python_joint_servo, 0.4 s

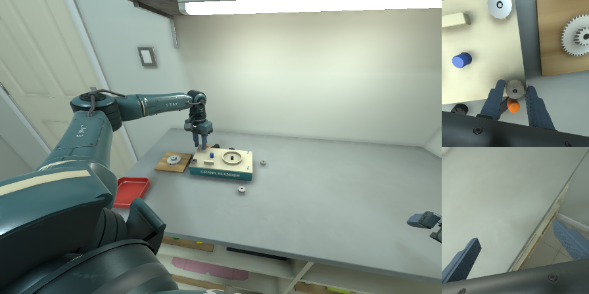R joints 93 52 -85 136 -129 98 -86, 450 -203 153, 69 -18 -70, -26 -96 -1, 110. L joints 109 67 -115 78 -81 84 17, 485 481 71, 1 0 -100, -14 99 0, 32. Torso joints 334. Base. Head 39 34. Camera 99 55 441, 65 52 -56, 62 -78 0
right.servo_j([1.615, 0.910, -1.491, 2.370, -2.260, 1.716, -1.493])
right.gripper.move(0.110)
left.servo_j([1.902, 1.165, -2.008, 1.354, -1.418, 1.461, 0.290])
left.gripper.move(0.032)
torso.move(0.334)
base.move(0.000, 0.000, 0.000)
head.move(0.673, 0.589)

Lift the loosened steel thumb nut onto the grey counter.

left.servo_j([1.850, 1.176, -1.931, 1.357, -1.443, 1.482, -0.698])
head.move(0.671, 0.588)
